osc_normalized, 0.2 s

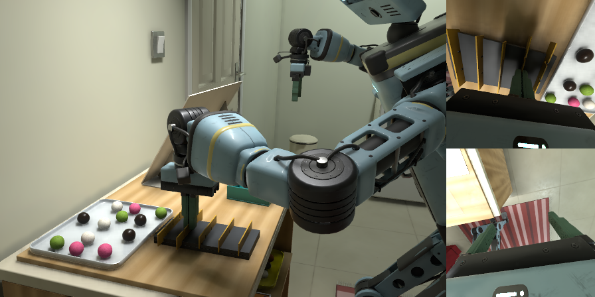R 402 -459 215, -1 -1 -100, 0 -100 1, 110. L 529 341 47, 0 0 -100, 100 -2 0, 1. Base. Camera 261 1066 423, 26 -93 -27, -96 -27 2

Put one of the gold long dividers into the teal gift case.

[0.000, 0.000, 0.000, 0.000, 0.000, 0.000, -1.00, 0.000, 0.000, 0.043, 0.000, 0.000, 0.000, 1.00, 0.000, 0.000, 0.000]
